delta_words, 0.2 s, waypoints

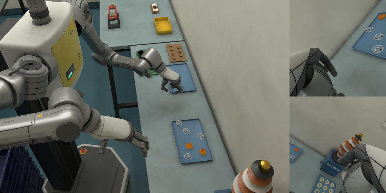R -83 679 465, 5 100 0, 100 -5 2, 104, tips 9 -10 133, 25 112 135, 7 113 135, -11 113 131. L 114 1038 1055, 5 100 -1, -96 5 29, 25, tips 15 -22 122, 17 -79 123, 7 -47 80, -11 -44 71. Base. Camera 1920, -2 71 70, 100 3 0

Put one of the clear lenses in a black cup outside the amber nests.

R right 0 L right 16 down 2 near 56 cw 3 close 1t500500500i500500500m500500500r500500500 B500500500
